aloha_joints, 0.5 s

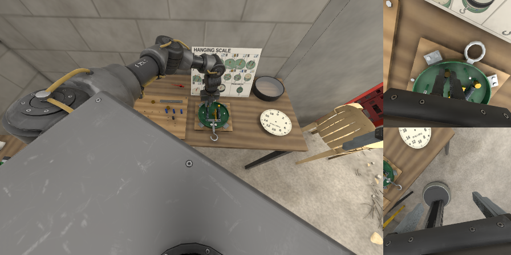R joints -32 146 36 127 -53 28 170, 422 -301 408, 0 0 -100, 0 -100 0, 110. L joints 74 20 -106 60 -65 -3 -7, 591 239 38, 0 0 -100, 66 -75 0, 13. Torso joints 897. Base. Head 34 63. Camera 102 36 724, 37 26 -89, 56 -83 0
[1.294, 0.346, -1.847, 1.047, -1.126, -0.048, -0.125, 0.12, -0.556, 2.540, 0.634, 2.223, -0.917, 0.491, 2.967, 1.00, 0.897, 0.000, 0.000, 0.000, 0.599, 1.101]

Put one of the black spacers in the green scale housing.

[1.304, 0.355, -1.841, 1.069, -1.138, -0.051, -0.115, 0.25, -0.557, 2.540, 0.633, 2.223, -0.917, 0.490, 2.967, 1.00, 0.897, 0.000, 0.000, 0.000, 0.598, 1.100]
